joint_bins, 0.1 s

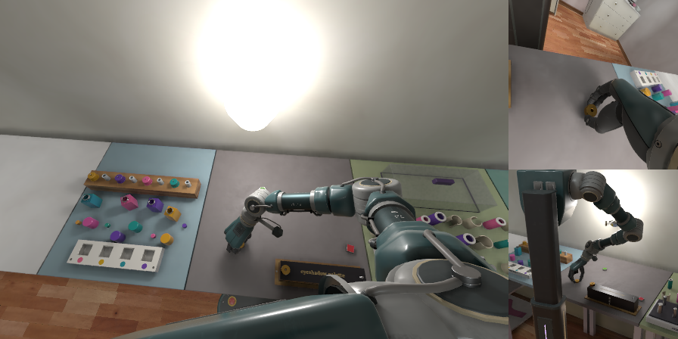R joints 40 30 -94 85 -93 47 99, 297 5 18, 0 -1 -100, -56 83 0, 20, tips 15 30 124, 23 65 125, 6 65 125, -10 40 59, -21 40 54. Torso joints 896. Base. Camera 121 -15 822, 52 -9 -85, -17 -99 0

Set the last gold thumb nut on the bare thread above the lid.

132 131 128 136 128 134 130 14 128 129 127 128 128 128 128 128 128 128 129 127 128 128 128 128 128 128 128
